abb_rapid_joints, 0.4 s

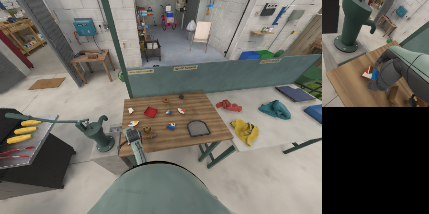R joints -22 -2 114 4 -76 -6, 506 212 34, 0 0 -100, 88 48 0, 40, tips 20 16 149, 20 97 150, 8 52 90, -14 49 80. Torso joints 713. Base. Camera 109 -5 842, 67 -5 -74, -7 -100 0
MoveAbsJ [-22.4,-1.7,114.0,4.0,-75.8,-5.9], vmax, fine, tool0;
g_MoveTo 39.8;
Set_thumb [19.7,15.7,148.6];
Set_index [19.7,96.7,149.9];
Set_middle [7.8,52.5,89.7];
Set_ring [-13.5,48.5,79.7];
Set_torso [713.1];
Set_base [0.0,0.0,0.0];

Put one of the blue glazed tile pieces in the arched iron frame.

MoveAbsJ [-22.5,-1.9,113.0,4.0,-74.5,-6.0], vmax, fine, tool0;
g_MoveTo 40.1;
Set_thumb [18.8,15.4,148.6];
Set_index [19.7,96.4,149.9];
Set_middle [7.8,52.4,90.5];
Set_ring [-13.5,48.5,79.1];
Set_base [0.1,0.0,0.0];
